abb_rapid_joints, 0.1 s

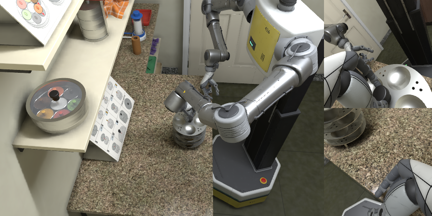R joints 12 61 -86 131 1 -42 111, 246 -126 910, -42 55 -72, 88 5 -47, 13, tips 15 30 134, 16 72 136, 7 47 80, -11 44 71. L joints 76 47 -93 111 117 -54 -80, 462 84 1034, 1 -1 -100, 78 63 0, 14, tips 15 -30 133, 18 -72 135, 7 -49 68, -11 -47 60. Torso joints 940. Base. Camera 745 900 2141, -11 -63 -77, -97 22 -4
T_ROB_R: MoveAbsJ [12.4,61.5,-86.4,131.1,1.2,-42.0,110.9], vmax, fine, tool0;
T_ROB_R: g_MoveTo 13.3;
T_ROB_R: Set_thumb [15.2,30.0,134.3];
T_ROB_R: Set_index [16.0,71.7,135.7];
T_ROB_R: Set_middle [7.2,47.1,80.0];
T_ROB_R: Set_ring [-10.6,43.5,71.4];
T_ROB_L: MoveAbsJ [75.6,46.8,-92.9,110.5,116.7,-54.0,-79.7], vmax, fine, tool0;
T_ROB_L: g_MoveTo 14.4;
T_ROB_L: Set_thumb [15.2,-29.9,133.5];
T_ROB_L: Set_index [17.6,-71.9,135.3];
T_ROB_L: Set_middle [7.1,-48.9,67.9];
T_ROB_L: Set_ring [-11.5,-46.7,60.3];
Set_torso [940.3];
Set_base [0.0,0.0,0.0];

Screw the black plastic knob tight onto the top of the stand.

T_ROB_R: MoveAbsJ [12.2,61.3,-86.4,130.7,1.1,-41.8,110.9], vmax, fine, tool0;
T_ROB_R: g_MoveTo 13.1;
T_ROB_R: Set_thumb [15.4,29.6,134.3];
T_ROB_R: Set_index [15.8,71.3,135.6];
T_ROB_R: Set_middle [7.1,46.8,79.8];
T_ROB_R: Set_ring [-10.5,43.5,71.5];
T_ROB_L: MoveAbsJ [76.6,39.9,-92.4,104.5,117.8,-69.5,-98.7], vmax, fine, tool0;
T_ROB_L: g_MoveTo 0.0;
T_ROB_L: Set_thumb [18.1,-53.1,126.5];
T_ROB_L: Set_index [20.7,-46.7,126.3];
T_ROB_L: Set_middle [7.1,-48.6,68.0];
T_ROB_L: Set_ring [-11.5,-46.1,60.2];
Set_torso [942.2];
Set_base [0.2,-0.1,0.0];
